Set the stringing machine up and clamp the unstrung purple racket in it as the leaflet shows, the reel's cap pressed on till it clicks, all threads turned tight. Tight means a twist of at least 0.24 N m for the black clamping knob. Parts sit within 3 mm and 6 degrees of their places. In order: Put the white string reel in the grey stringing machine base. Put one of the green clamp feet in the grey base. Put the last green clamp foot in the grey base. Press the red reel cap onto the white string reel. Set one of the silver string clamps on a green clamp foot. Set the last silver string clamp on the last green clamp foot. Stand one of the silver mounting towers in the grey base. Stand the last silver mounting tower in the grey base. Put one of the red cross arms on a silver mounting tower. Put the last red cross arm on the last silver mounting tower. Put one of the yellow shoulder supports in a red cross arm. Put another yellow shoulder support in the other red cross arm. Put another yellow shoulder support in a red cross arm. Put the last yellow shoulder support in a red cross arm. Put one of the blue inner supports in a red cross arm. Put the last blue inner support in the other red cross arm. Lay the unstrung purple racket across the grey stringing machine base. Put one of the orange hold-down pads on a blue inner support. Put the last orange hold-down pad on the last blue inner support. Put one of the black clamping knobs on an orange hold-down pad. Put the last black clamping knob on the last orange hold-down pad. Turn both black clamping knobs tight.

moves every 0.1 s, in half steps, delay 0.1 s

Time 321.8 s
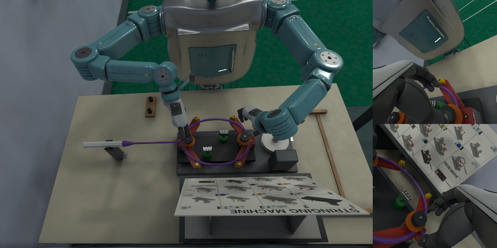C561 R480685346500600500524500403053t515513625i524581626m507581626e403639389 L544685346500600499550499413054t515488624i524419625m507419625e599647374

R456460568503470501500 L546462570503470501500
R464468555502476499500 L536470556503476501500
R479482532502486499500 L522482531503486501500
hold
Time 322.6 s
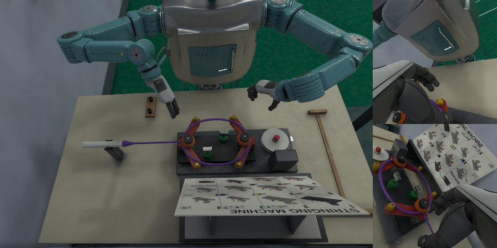C561 R470675362500600500547500412054t515512625i524581626m507582626e389637406 L554675362500600500570500429055t515488624i524419625m507418625e620645386

hold
hold
hold
hold
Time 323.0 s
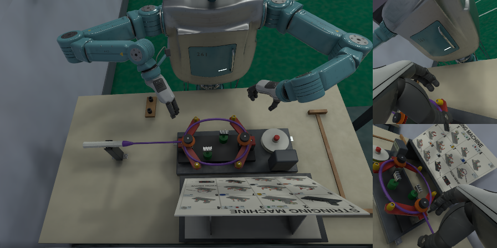C561 R470675362500600500547500412054t515512625i524581626m507582626e389637406 L554675362500600500570500428055t515488624i524419625m507418625e620645386

hold
hold
hold
hold
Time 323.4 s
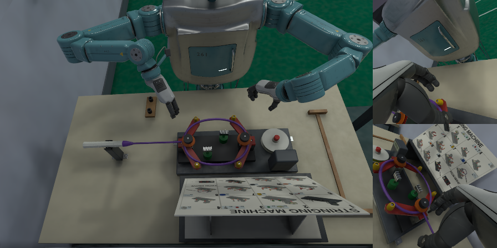C561 R470675362500600500547500412054t515512625i524581626m507582626e389637406 L554675362500600500570500428055t515488624i524419625m507418625e620645386

hold
hold
hold
hold
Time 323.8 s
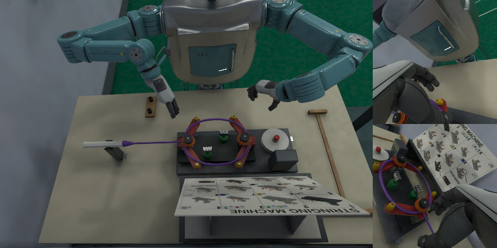C561 R470675362500600500547500412054t515512625i524581626m507582626e389637406 L554675362500600500570500428055t515488624i524419625m507418625e620645386

done
